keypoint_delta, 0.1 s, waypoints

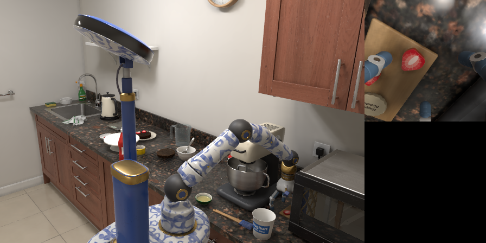R 494 838 1305, -1 100 0, -68 0 73, 98, tips 0 -57 147, 49 28 147, -49 28 147. Base. Camera 871, 0 31 95, 100 -1 0

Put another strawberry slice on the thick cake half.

R505490490473500503527500497t500505499i493496500m507496500 B500500500
